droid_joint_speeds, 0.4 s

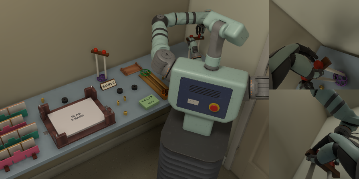R joints 59 -5 -59 56 -91 -58 156, 562 212 198, 82 57 0, 0 0 100, 2, tips 13 29 104, 13 48 106, 6 38 52. L joints 98 48 -77 88 99 -112 130, 600 152 221, 0 -1 -100, -84 -55 0, 31, tips 13 -18 105, 20 -61 105, 6 -61 105. Torso joints 253. Base. Camera -1104 -79 1221, 70 28 -66, 37 -93 0

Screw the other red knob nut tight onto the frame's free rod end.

[0.00, 0.00, 0.00, 0.00, 0.00, 0.00, 0.00, 1.00, 0.000, 0.000, 0.000, 0.000, 0.000, 0.000, 0.000, 0.000, 0.000, 0.25, -0.26, -0.34, -0.42, 0.61, -0.44, 0.97, 0.62, 0.000, 0.000, 0.000, 0.000, 0.000, 0.000, 0.000, 0.000, 0.000, 0.000, 0.000, 0.000, 0.000]
